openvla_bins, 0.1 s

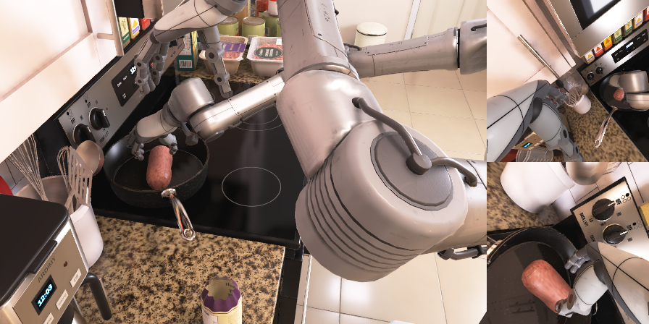R -230 -24 1105, -4 49 87, -100 5 -8, 66, tips 12 10 134, 25 92 136, 7 92 135, -11 92 131. L -84 -123 651, 1 78 62, 98 13 -17, 104, tips 9 10 133, 25 -112 135, 7 -113 135, -11 -113 131. Camera 756, 0 -78 -62

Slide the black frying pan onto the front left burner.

136 123 121 115 133 133 161 128 128 128 128 128 128 128 128 128 128 128 128 128 128 128 128 128 128 255 128 128 128 128 128 128 128 128 128 128 128 128
